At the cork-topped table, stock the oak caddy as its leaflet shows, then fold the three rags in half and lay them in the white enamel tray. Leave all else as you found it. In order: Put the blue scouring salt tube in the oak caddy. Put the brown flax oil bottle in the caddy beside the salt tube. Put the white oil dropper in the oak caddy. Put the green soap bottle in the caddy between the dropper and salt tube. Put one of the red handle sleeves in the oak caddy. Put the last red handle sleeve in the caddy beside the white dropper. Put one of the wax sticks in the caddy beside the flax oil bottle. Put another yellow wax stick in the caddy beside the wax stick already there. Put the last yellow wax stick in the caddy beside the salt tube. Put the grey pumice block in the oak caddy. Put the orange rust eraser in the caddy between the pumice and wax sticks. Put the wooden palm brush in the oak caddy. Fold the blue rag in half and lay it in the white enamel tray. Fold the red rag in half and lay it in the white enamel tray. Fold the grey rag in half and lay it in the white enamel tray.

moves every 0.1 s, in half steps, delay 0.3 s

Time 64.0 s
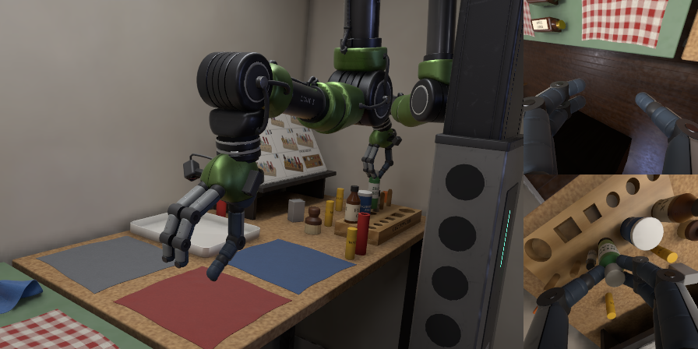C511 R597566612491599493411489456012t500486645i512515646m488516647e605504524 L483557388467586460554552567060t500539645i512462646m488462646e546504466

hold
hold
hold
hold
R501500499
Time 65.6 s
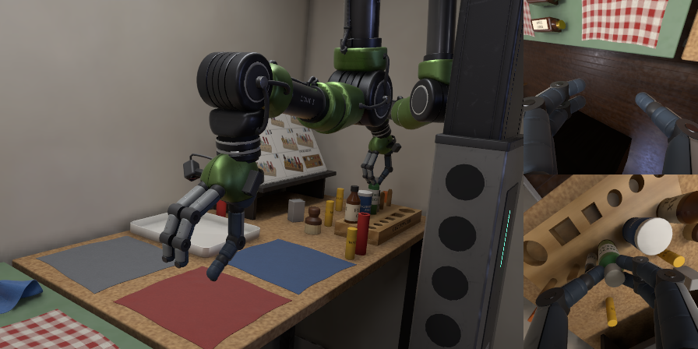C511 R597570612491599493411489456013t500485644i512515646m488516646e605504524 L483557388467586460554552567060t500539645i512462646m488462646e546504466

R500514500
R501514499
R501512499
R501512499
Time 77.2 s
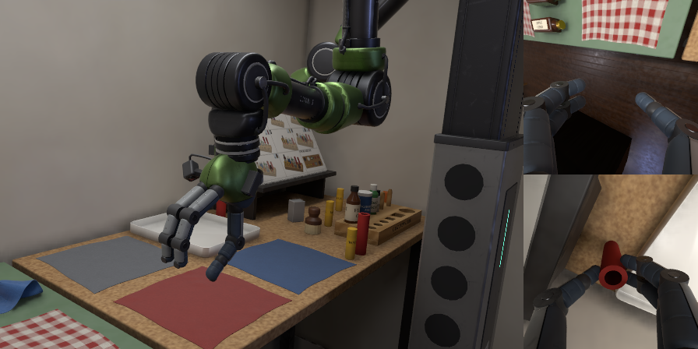C511 R475580606501600500498500400021t500481645i512519647m488520646e546484561 L483557388468586460554552567060t500539645i512462646m488462646e546504466

R527420473
R543430461t500509497i500491497m500493498
R558448448t500510497i500490497m500492498
R568462441t500510496m500492497
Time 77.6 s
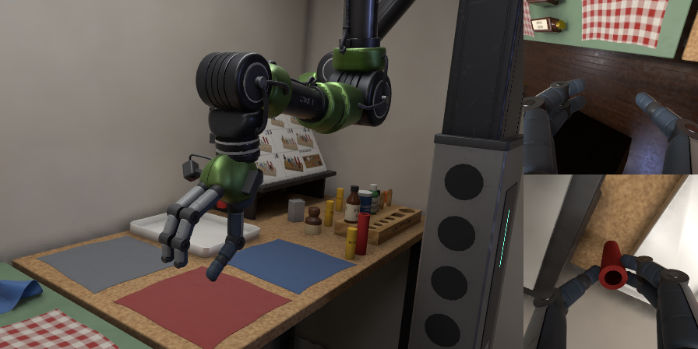C511 R477567603500600500498500400021t500481645i512519647m488520646e555491558 L483557388468586460554552567060t500539645i512462646m488462646e546504466

R573472437
R576478437
R577480438
R580480444
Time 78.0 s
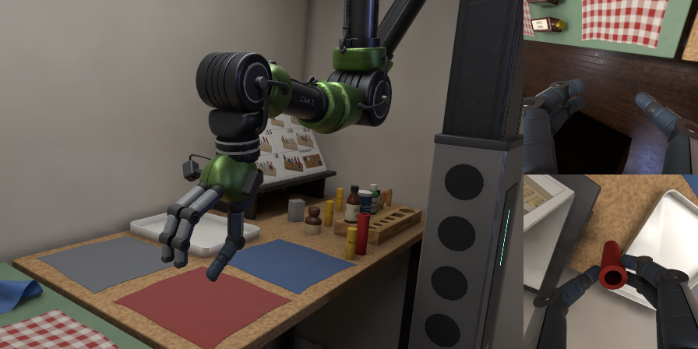C511 R486562595500600501498501400021t500482645i512519647m488520646e568498552 L483557388468586460554552567060t500539645i512462646m488462646e546504466

R584480451
R588480464
R594482478500504500500
R596484495500510500500
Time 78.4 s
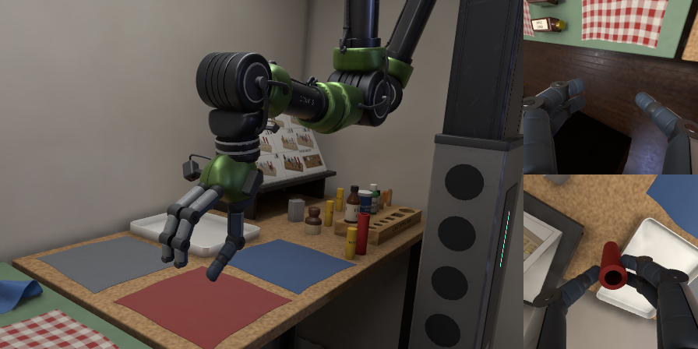C511 R498558586500600501498501400021t500482645i512519647m488520646e582503546 L483557388468586460554552567060t500539645i512462646m488462646e546504466

R596488512500514500500
R595490528499516499500
R590490538499518499500t500506498i500493497m500495498
R589492545499520499500
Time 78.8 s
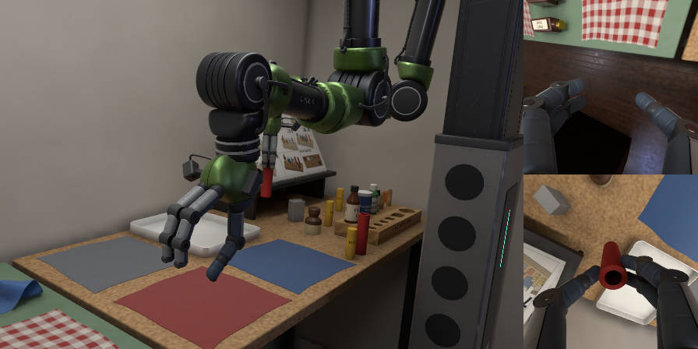C511 R513556584500600501494501400021t500482645i512519647m488520646e595505543 L483557388468586460554552567060t500539645i512462646m488462646e546504466

R586492547500520500500i500493498
R587494549500522500500t500507498m500495499
R586492547500522500500
R587492549500524500500
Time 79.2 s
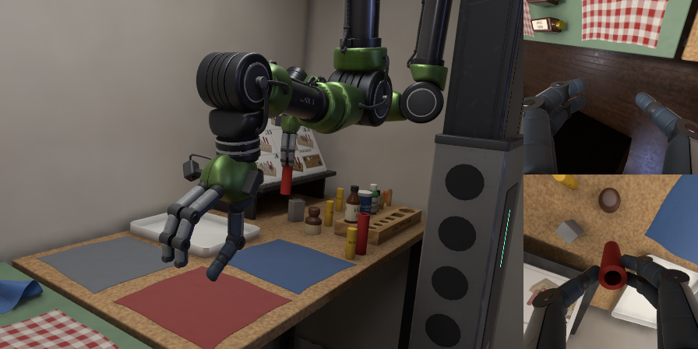C511 R528554591500600499483499401021t500481645i512519646m488520646e604505540 L483557388468586460554552567060t500539645i512462646m488462646e546504466

R587492549500524500500
R584494549501524499500
R584494549501524499500t500508497i500492497m500494498
R584494549500526497500t500508498i500492498
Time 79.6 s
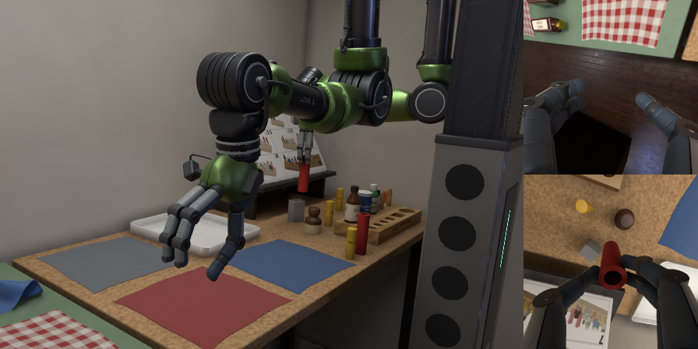C511 R541553599499600499471499404021t500481645i512519647m488520646e609505536 L483557388467586460554552567060t500539645i512462646m488462646e546504466

R584492552500526500500t500507498i500493498m500495498
R584494552500526500500t500508498i500492498m500494499
R583494553501526499500t500509497i500491497m500493498
R583494553500526497500t500510497i500490497
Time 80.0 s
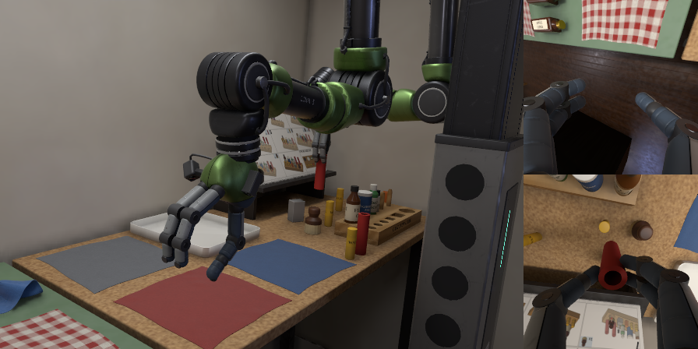C511 R555552608500600499457499410021t500481645i512519647m488520646e610504533 L483557388467586460554552567060t500539645i512462646m488462646e546504466

R582494554500526497500
R582496557499526499500
R580496559500526500500
R577496561501524499500
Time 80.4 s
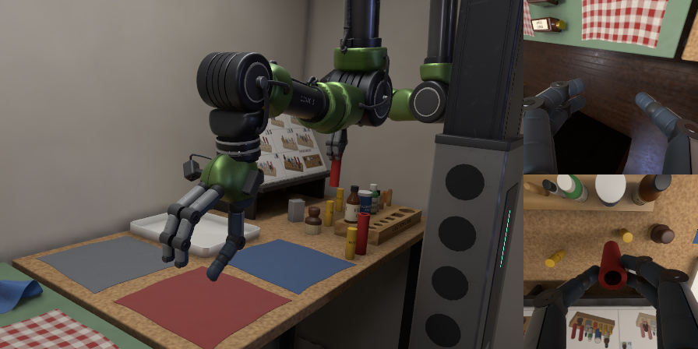C511 R568552616500600498445498417021t500481645i512519647m488519646e608505532 L483557388467586460554552567060t500539645i512462646m488462646e546504466

R577496561501522499500
R577496561501522499500
R576496563501520499500
R576496563501518499500
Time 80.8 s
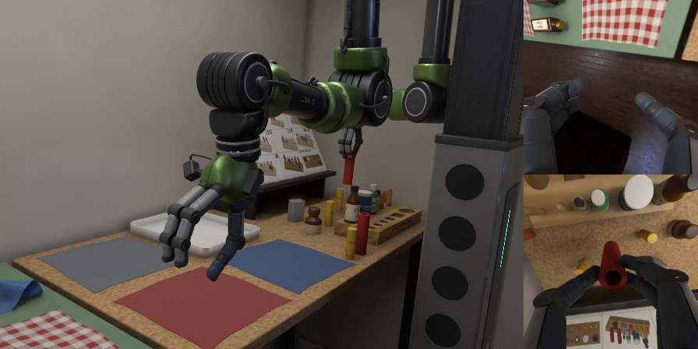C511 R581551627499600498434498425021t500481645i512519647m488519646e604505536 L483557388467586460554552567060t500539645i512462646m488462646e546504466

R577498561499516499500
R580498556499516499500
R584498543500512500500
R590498529501510499500
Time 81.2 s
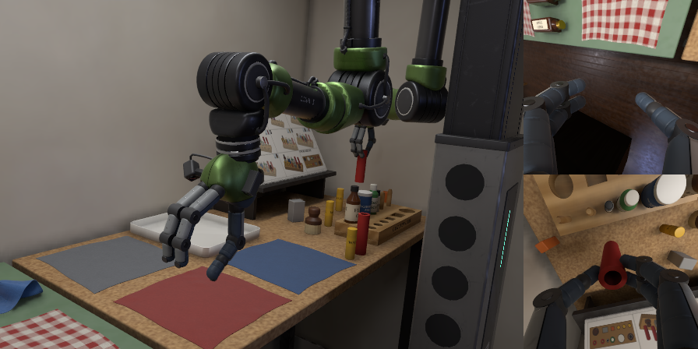C511 R593551637499600498426498433021t500481645i512519647m488519646e601505543 L483557388467586460554552567060t500539645i512462646m488462646e546504466

R595498508
R592500491
R581508482
R561516482
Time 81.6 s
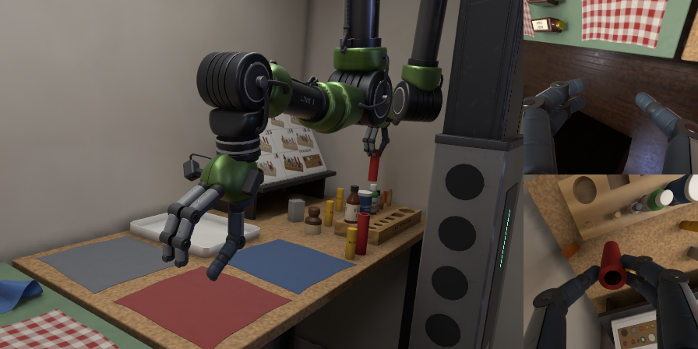C511 R607551643499600498422498438021t500481645i512519647m488519646e601505548 L483557389467586460554552566060t500539645i512462646m488462646e546504466

R538522488
R518520493
R509514497
hold
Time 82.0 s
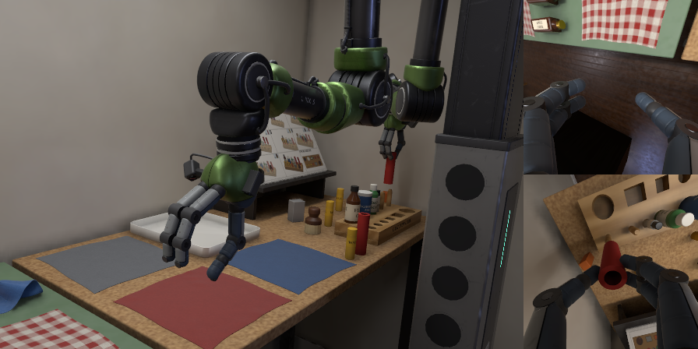C511 R619554641499600498422498438021t500481645i512519647m488519646e602505545 L483557388467586460554552567060t500539645i512462646m488462646e546504466

hold
hold
hold
hold
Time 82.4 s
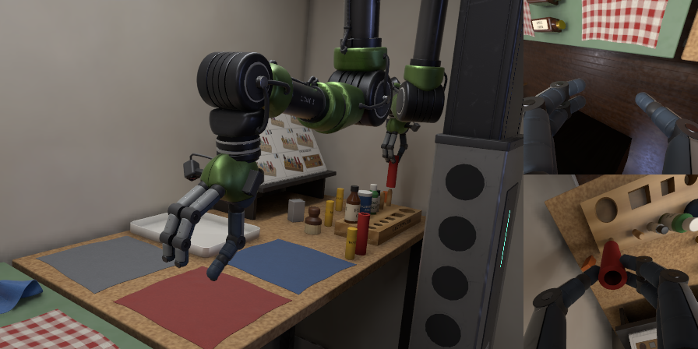C511 R619555641500600498422499438021t500481645i512519647m488519646e602505545 L483557388467586460554552566060t500539645i512462646m488462646e546504466

hold
R497500497
hold
hold
R500498497
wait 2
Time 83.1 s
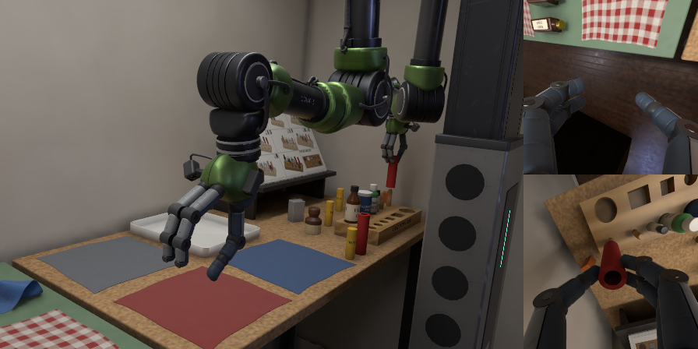C511 R619555641500600498422499438021t500481645i512519647m488519646e602505545 L483557388467586460554552567060t500539645i512462646m488462646e546504466

hold
R501500499
hold
R501502499
R501502499
R503504497
R503504497
R501508499
R501510499
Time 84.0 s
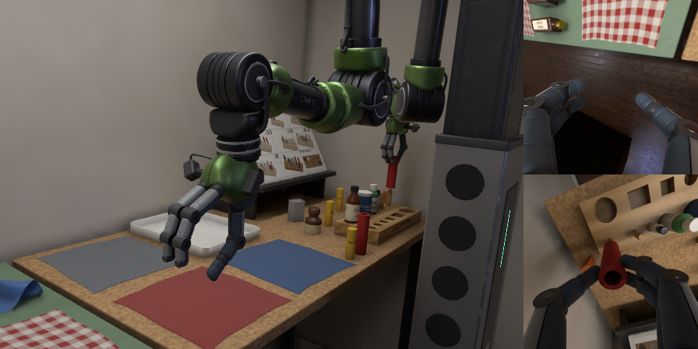C511 R619556641500600498422499438021t500481645i512519647m488519646e602505545 L483557388467586460554552567060t500539645i512462646m488462646e546504466

R501512499
R501512499
R501512499
R500512500
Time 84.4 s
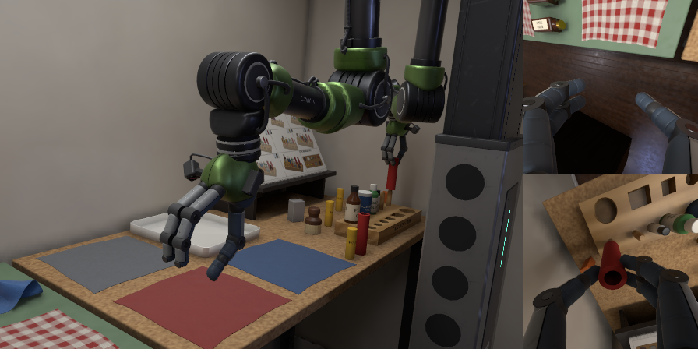C511 R619557640500600498422498438021t500481645i512519647m488519646e602505544 L483557388467586460554552567060t500539645i512462646m488462646e546504466

R500512500
R500512500
R501512499
R501512499
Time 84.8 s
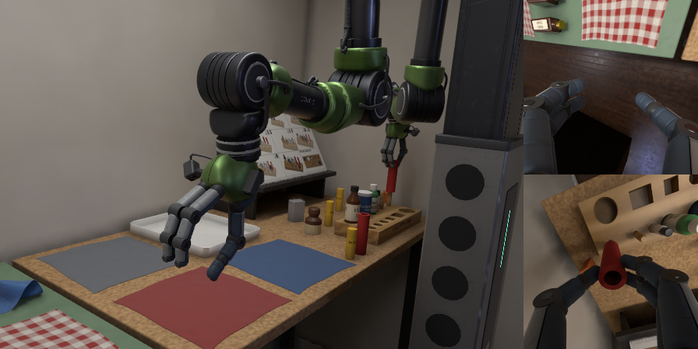C511 R619560641500600498422498438021t500481645i512519647m488519646e602505545 L483557388467586460554552567060t500539645i512462646m488462646e546504466

R500514497
R500514497
R500512497
R501512499m500492497
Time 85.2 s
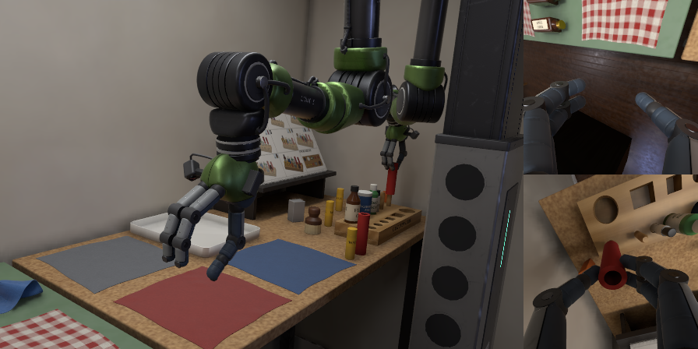C511 R619562641500600498422499438021t500481645i512519647m488519646e602505544 L483557388467586460554552567060t500539645i512462646m488462646e546504466

R501512499
R501512499t500508498i500492497m500493498
R501512499t500506498i500493497m500495498
R500512500i500493498
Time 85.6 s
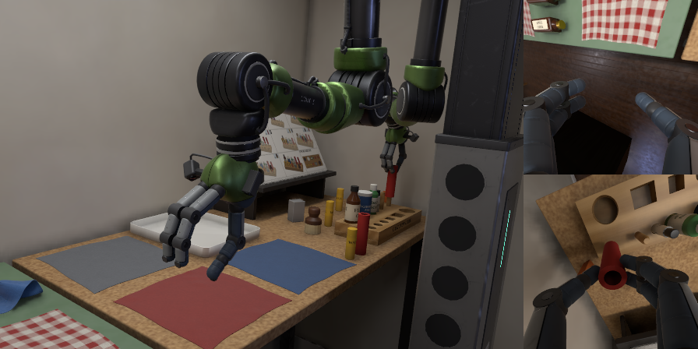C511 R619564640500600498422499438021t500481645i512519647m488519646e602505544 L483557388467586460554552567060t500539645i512462646m488462646e546504466

R500512500t500507498
R500512500
R501512499
R501512499
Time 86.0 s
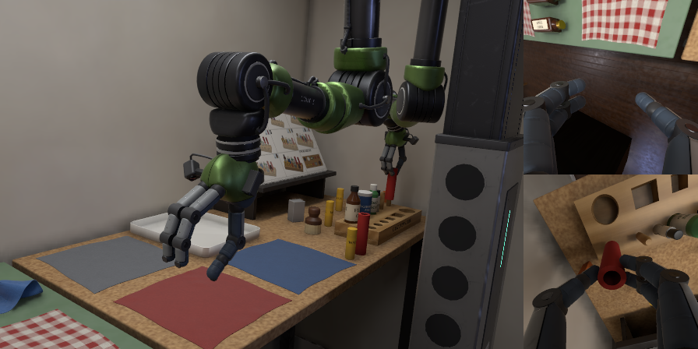C511 R619566641500600498422498438021t500480646i512519646m488519646e602505545 L483557388467586460554552567060t500539645i512462646m488462646e546504466

R501512499
R501512499
R500514497
R500512497
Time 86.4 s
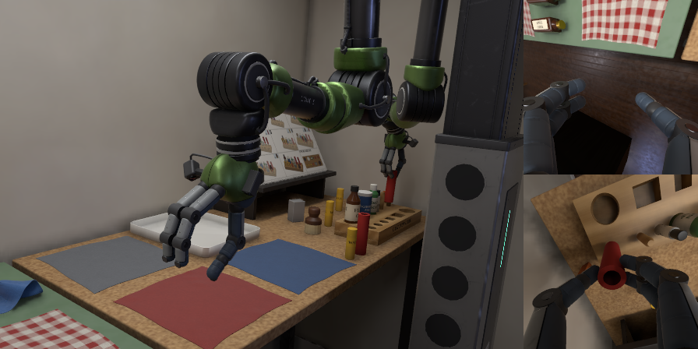C511 R619569641500600498422499438021t500480646i512519647m488519646e602505545 L483557388467586460554552567060t500539645i512462646m488462646e546504466

R501510499
R501508499
R501508499
hold
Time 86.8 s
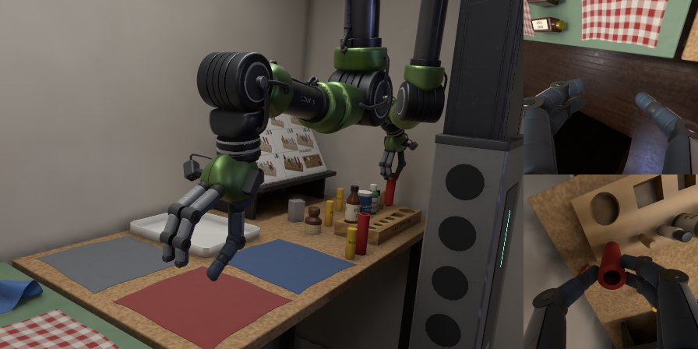C511 R619571641500600498422499438021t500480646i512519647m488519646e602505545 L483557388467586460554552567060t500539645i512462646m488462646e546504466

R500506500
hold
hold
hold
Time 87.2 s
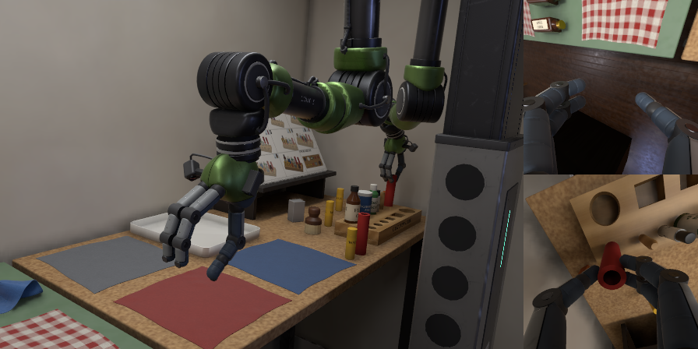C511 R619572641500600498422499438021t500480646i512519647m488519646e602505545 L483557388467586460554552567060t500539645i512462646m488462646e546504466

R501502499t500506498i500494498m500496499
Rt500502500i500498500m500499500
Rt500499500i500501500m500501500
Rt500498500i500502500m500502500
Rt500496500i500503500m500503500
Rt500495500i500504500m500504500
Rt500492500i500508500m500509501
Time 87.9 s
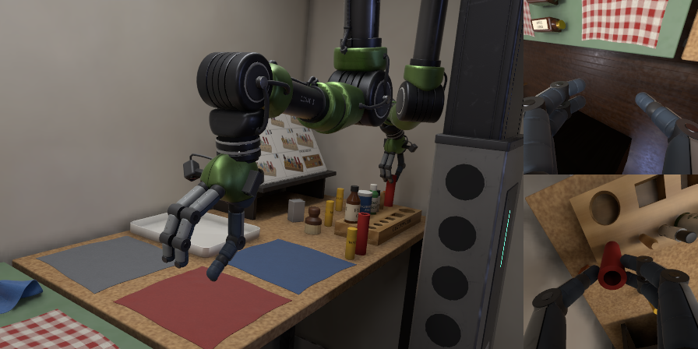C511 R619572641500600498422499438025t500479646i512520647m488521646e602505545 L483557388467586460554552567060t500539645i512462646m488462646e546504466

Rt500494500i500506500
hold
Rm500499500
Rm500498500
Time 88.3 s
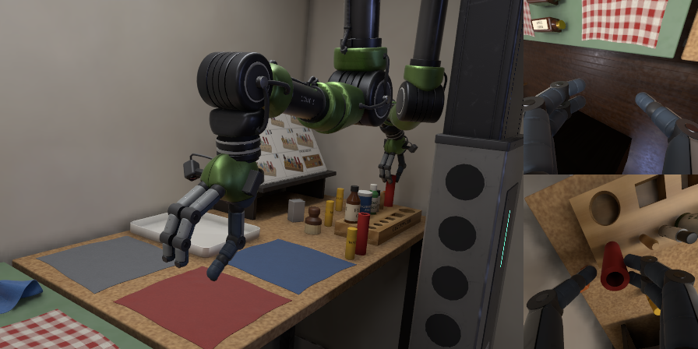C511 R619573641500600498422498438040t500471646i512527647m488529647e602505545 L483557388467586460554552566060t500539645i512462646m488462646e546504466

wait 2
R500492497
R500484497
R500468497
R500452497
R489436491500498500500
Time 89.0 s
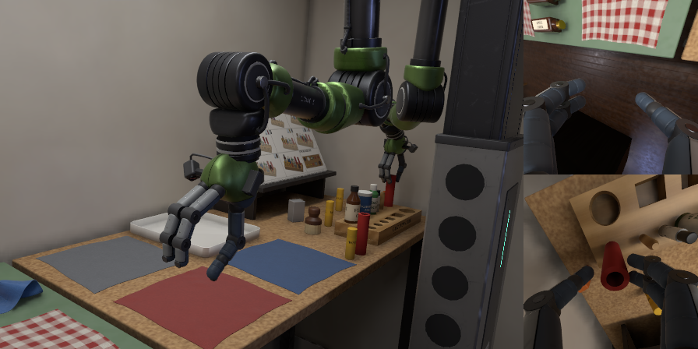C511 R619572641500600498422499438040t500471646i512528647m488528647e602505545 L483557388467586460554552566060t500539645i512462646m488462646e546504466

R475430483
R454444467500494500500
R434464456500492500500
R421484446500490500500
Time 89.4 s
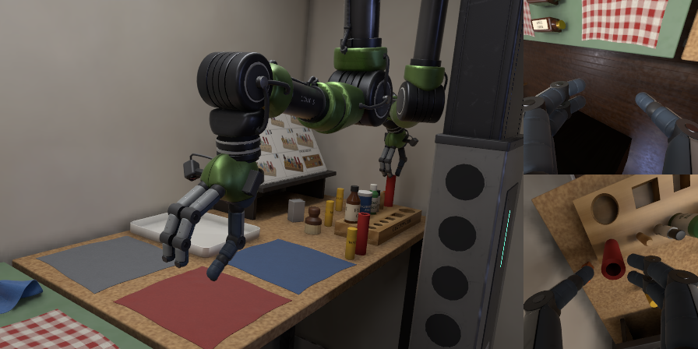C511 R618564640500600498422499437040t500471646i512528647m488528647e602505543 L483557388467586460554552566060t500539645i512462646m488462646e546504466

R416492443499490501500
R414496441499488501500
R416498443499486501500
R417498441501486501500
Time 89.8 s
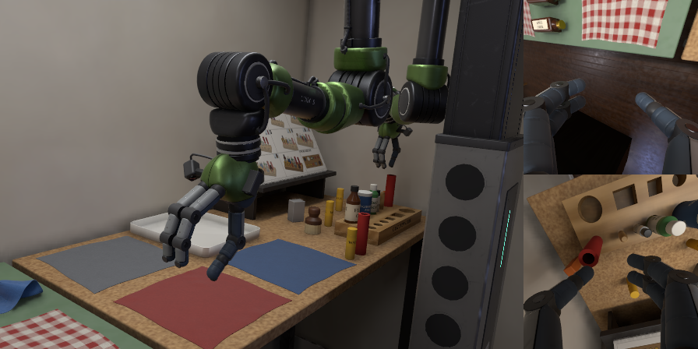C511 R608558633500600499425499434040t500471646i512528647m488528647e602505535 L483557388467586460554552566060t500539645i512462646m488462646e546504466

R417498441501484501500
R419498437500484503500
R421498434499482501500
R426502430499482501500
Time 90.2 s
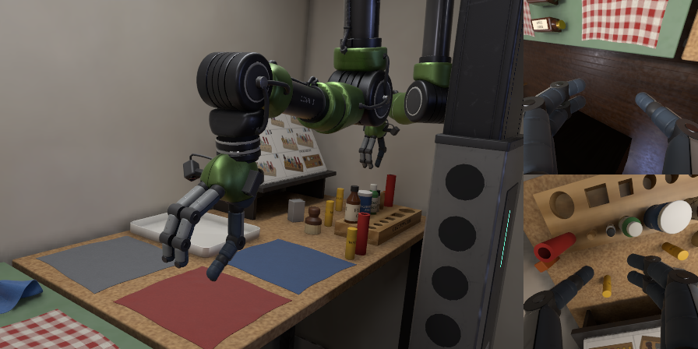C511 R594558624500600499430499429040t500471646i512528647m488528647e606504528 L483557388467586460554552567060t500539645i512462646m488462646e546504466

R430502426499482501500
R434504422500482503500
R437504419500482503500
R443506416500480503500
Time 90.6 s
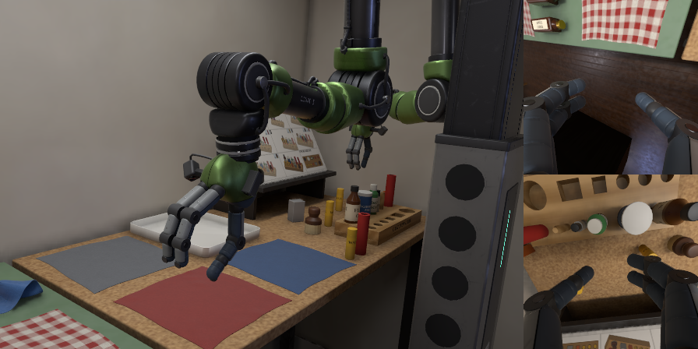C511 R581558613501600499437500422040t500471646i512528647m488528647e612503524 L483557388467586460554552567060t500539645i512462646m488462646e546504466

R446506413499480501500
R451508410500480500500
R454508408500482500500t500497500i500503500m500503500
R458510406499482501500
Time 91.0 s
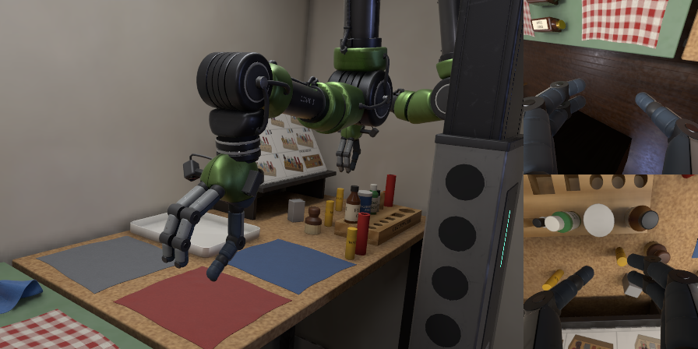C511 R570559599500600500446500416040t500471646i512528647m488528647e621501522 L483557388467586460554552567060t500539645i512462646m488462646e546504466

R458510406499482501500t500497500i500503500m500504500
R461510406499482501500i500502500
R461510406499484501500
R461510406499484501500
